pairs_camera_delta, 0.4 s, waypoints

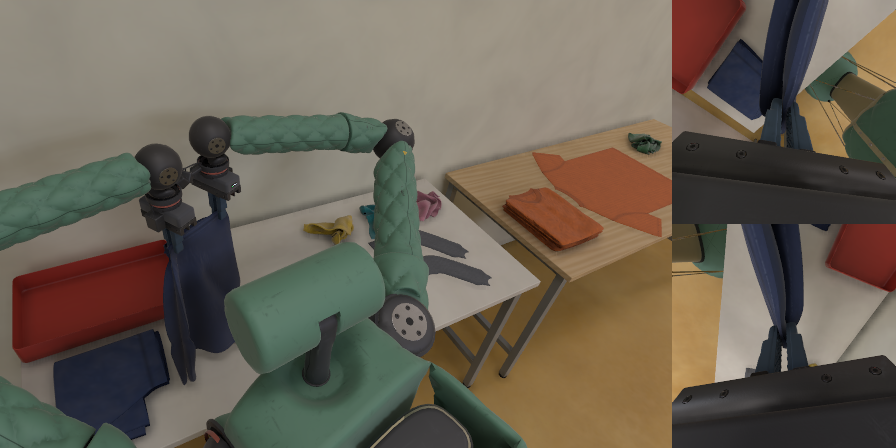R -286 -28 1081, -8 76 64, -87 -37 33, 8. L -358 47 982, -8 75 65, 87 38 -33, 8. Base. Camera 1990, 9 -76 -65

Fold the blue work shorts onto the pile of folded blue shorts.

R: position x=-49 y=+1 z=-9 rotation rx=+1.2 ry=-9.7 rz=-7.8 grip=-3 | L: position x=-21 y=+11 z=-17 rotation rx=+0.8 ry=-9.8 rz=-7.8 grip=-3 | base forward=+0 left=+0 turn_left=+0.0
